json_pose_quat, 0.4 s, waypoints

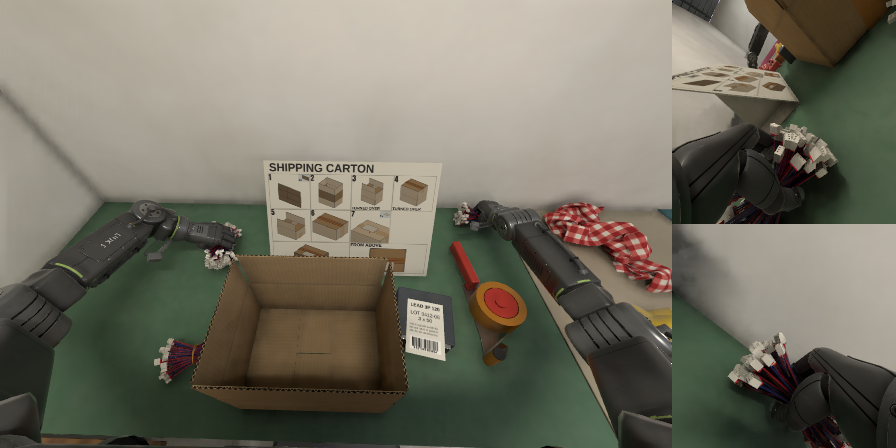R 672 -423 809, 27 -4 -96, 95 -14 27, 8, tips 13 28 103, 17 48 104, 3 48 104, -10 56 102, -23 72 92. L 546 328 807, 18 -12 -98, -11 98 -14, 29, tips 13 -16 104, 17 -60 105, 3 -56 104, -10 -60 102, -22 -64 92. Base. Camera 131 2 1401, 66 1 -75, 2 -100 0
{"right": {"position": [0.672, -0.423, 0.809], "rotation": [0.105, 0.748, 0.649, 0.090], "gripper": 0.008, "thumb": [0.013, 0.028, 0.103], "index": [0.017, 0.048, 0.104], "middle": [0.003, 0.048, 0.104], "ring": [-0.010, 0.056, 0.102], "little": [-0.023, 0.072, 0.092]}, "left": {"position": [0.546, 0.328, 0.807], "rotation": [0.089, -0.060, 0.992, -0.064], "gripper": 0.029, "thumb": [0.013, -0.016, 0.104], "index": [0.017, -0.060, 0.105], "middle": [0.003, -0.056, 0.104], "ring": [-0.010, -0.060, 0.102], "little": [-0.022, -0.064, 0.092]}, "base": [0.000, 0.000, 0.000]}

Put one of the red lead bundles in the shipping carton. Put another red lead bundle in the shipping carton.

{"right": {"position": [0.672, -0.423, 0.856], "gripper": 0.010, "thumb": [0.013, 0.026, 0.104], "index": [0.017, 0.048, 0.105], "middle": [0.003, 0.048, 0.105], "ring": [-0.010, 0.056, 0.101]}, "left": {"position": [0.546, 0.328, 0.855], "rotation": [0.090, -0.056, 0.992, -0.064], "gripper": 0.014, "thumb": [0.013, -0.034, 0.100], "index": [0.017, -0.049, 0.103], "middle": [0.003, -0.055, 0.104], "ring": [-0.011, -0.057, 0.101], "little": [-0.024, -0.060, 0.092]}, "base": [0.000, 0.000, -0.001]}
